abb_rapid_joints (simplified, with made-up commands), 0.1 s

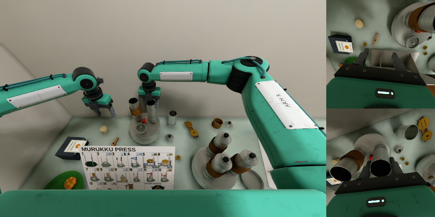R joints 96 7 -100 83 97 -81 82, 584 71 263, 0 0 -100, -11 -99 0, 55. L joints 92 62 -91 119 91 -90 50, 500 298 285, 0 0 -100, -11 -99 0, 71. Torso joints 710. Base. Head 0 47. Camera 135 2 720, 68 0 -73, 0 -100 0
T_ROB_R: MoveAbsJ [95.9,7.0,-100.3,83.4,97.0,-81.3,81.7], v10, fine, tool0;
T_ROB_R: g_MoveTo 54.7;
T_ROB_L: MoveAbsJ [91.8,62.1,-91.2,118.7,90.7,-89.9,50.0], v10, fine, tool0;
T_ROB_L: g_MoveTo 70.7;
Set_torso [709.9];
Set_base [0.0,0.0,0.0];
Set_head [-0.1,46.9];

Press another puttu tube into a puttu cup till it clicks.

T_ROB_R: MoveAbsJ [95.8,7.0,-100.4,83.4,97.1,-81.3,81.7], v30, fine, tool0;
T_ROB_R: g_MoveTo 67.7;
